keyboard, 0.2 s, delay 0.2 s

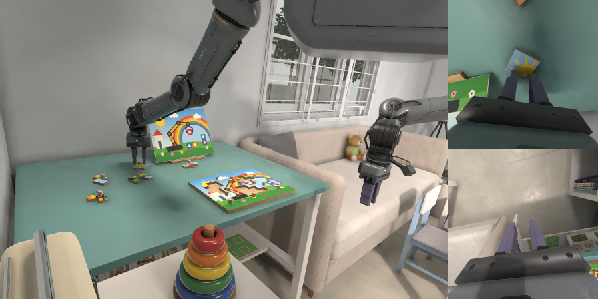R 483 336 730, 0 100 0, -81 0 -59, 28. L -340 378 1055, -4 98 18, -97 0 -23, 28. Base. Camera 408, 2 27 96, 100 -8 0

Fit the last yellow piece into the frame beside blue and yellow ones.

L> x28
